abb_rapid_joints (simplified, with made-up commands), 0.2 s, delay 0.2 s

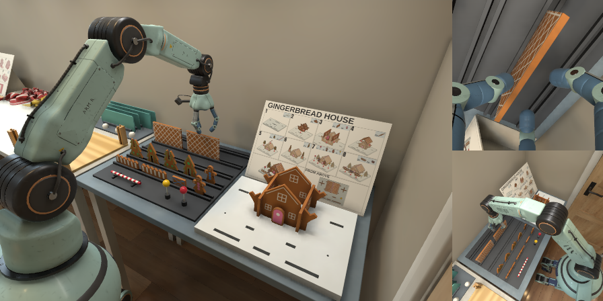R joints 7 32 72 1 65 -1, 570 -75 143, 0 -1 -100, 99 -12 0, 46, tips 0 -25 147, 29 17 147, -30 17 147. Torso joints 226. Base. Camera -279 -527 573, 81 33 -49, 38 -92 1
MoveAbsJ [7.3,32.2,72.4,0.9,65.5,-0.6], v10, fine, tool0;
g_MoveTo 45.7;
Set_thumb [0.0,-24.8,146.7];
Set_index [29.2,16.7,146.6];
Set_middle [-29.9,16.5,146.9];
Set_torso [225.9];
Set_base [0.0,0.0,0.0];

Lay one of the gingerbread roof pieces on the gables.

MoveAbsJ [4.4,32.4,71.9,0.4,65.7,2.4], v60, fine, tool0;
Set_thumb [0.0,-25.4,146.6];
Set_index [29.3,16.6,146.5];
Set_middle [-30.4,16.4,146.8];
Set_base [-3.4,-26.1,0.1];
